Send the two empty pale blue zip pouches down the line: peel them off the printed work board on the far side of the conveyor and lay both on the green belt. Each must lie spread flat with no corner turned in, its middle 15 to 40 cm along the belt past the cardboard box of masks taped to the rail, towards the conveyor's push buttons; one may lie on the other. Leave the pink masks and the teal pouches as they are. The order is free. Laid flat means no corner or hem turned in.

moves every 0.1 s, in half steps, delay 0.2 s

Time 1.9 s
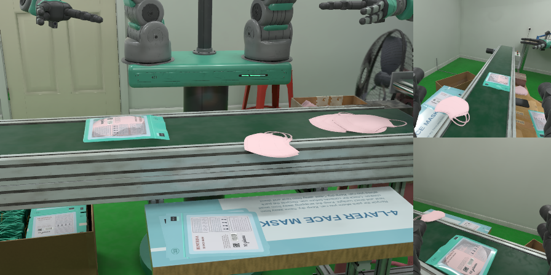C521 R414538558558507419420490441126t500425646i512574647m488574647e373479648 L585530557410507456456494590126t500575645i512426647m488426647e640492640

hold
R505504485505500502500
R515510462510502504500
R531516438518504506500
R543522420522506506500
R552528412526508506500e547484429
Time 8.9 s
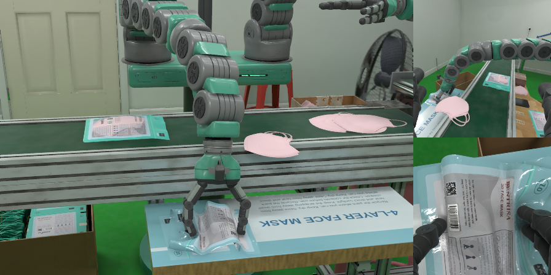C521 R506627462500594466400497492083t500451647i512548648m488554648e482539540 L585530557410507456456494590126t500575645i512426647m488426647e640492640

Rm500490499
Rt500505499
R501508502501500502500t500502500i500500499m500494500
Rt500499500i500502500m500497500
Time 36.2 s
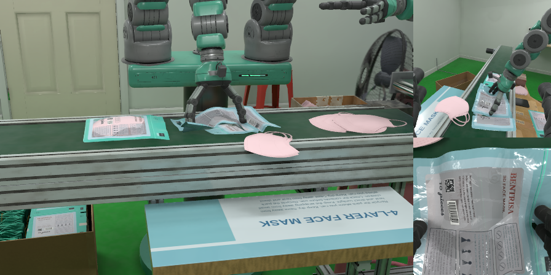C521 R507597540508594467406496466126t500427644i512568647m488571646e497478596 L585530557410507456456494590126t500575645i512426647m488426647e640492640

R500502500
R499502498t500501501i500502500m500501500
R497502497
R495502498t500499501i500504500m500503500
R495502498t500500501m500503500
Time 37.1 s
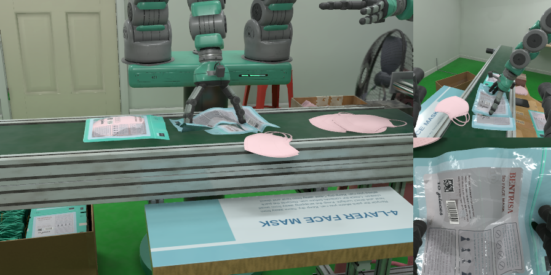C521 R506597540509594467406497466126t500426645i512573646m488573647e496478596 L585530557410507456456494590126t500575645i512426647m488426647e640492640

Rt500505502m500501500
Rt500505502
Rt500505502m500499500
hold
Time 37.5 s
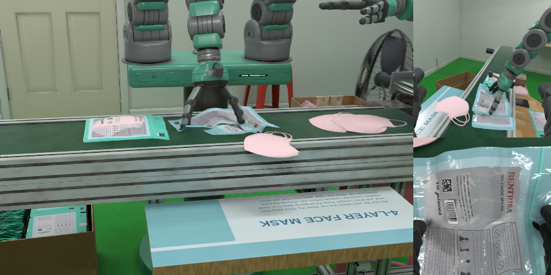C521 R505597539509594467406497466126t500426646i512574646m488576647e495478595 L585530557410507456456494590126t500575645i512426647m488426647e640492640

Rt500505502m500499500
Rm500499500
hold
R497502499m500499500
R497494499
R499482498t500504501i500497500m500497500
R498468496t500506499i500492500m500492500
R495460493t500508498i500488500m500488500
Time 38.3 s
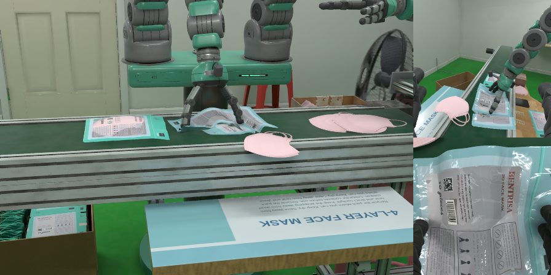C521 R505597539509594467406497466126t500428647i512574646m488574647e495477595 L585530557410507456456494590126t500575645i512426647m488426647e640492640

R494464492t500508499i500488500m500489500
R494472490t500507499i500489500m500489500
R493482492t500505500i500489500m500489500
R491488493t500505500i500495500m500496500
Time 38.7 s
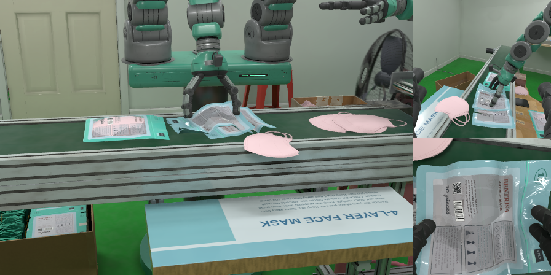C521 R504590538508594467406496466108t500437646i512562647m488562647e495473599 L585530557410507456456494590126t500575645i512426647m488426647e640492640

R491492493t500506500i500496500m500496500
R492496490t500500501i500496500m500496500
R494498490t500513501i500485500m500485500
R492500490t500500499i500499500m500499500
